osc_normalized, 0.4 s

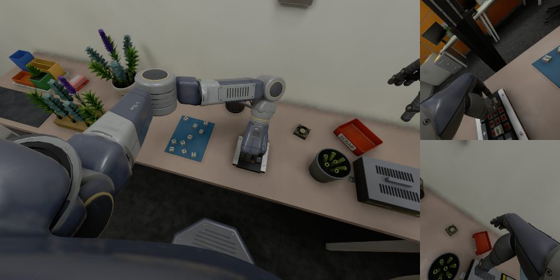R 517 -314 1164, 0 0 -100, 100 0 0, 96, tips 15 -12 123, 21 106 124, 4 106 125, -13 107 122, -28 104 102. L 401 -11 907, 0 0 -100, 100 3 0, 4, tips 15 -33 125, 16 -59 126, 6 -44 69, -10 -41 61, -21 -40 55. Base. Head 17 59. Camera 99 19 1468, 49 16 -86, 30 -95 0

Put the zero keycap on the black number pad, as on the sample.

[0.000, 0.000, 0.000, 0.000, 0.000, 0.000, -1.00, 0.000, 0.000, 0.000, 0.000, 0.000, 0.000, 0.000, 0.000, 0.000, 0.000, 0.000, 0.000, 0.000, 0.000, 0.000, -0.002, 0.010, -0.043, 0.000, 0.000, 0.000, 1.00, 0.000, 0.000, 0.000, 0.000, 0.000, 0.000, 0.000, 0.000, 0.000, 0.000, 0.000, 0.000, 0.000, 0.000, 0.000, 0.000, 0.000, 0.000, 0.000, 0.000]
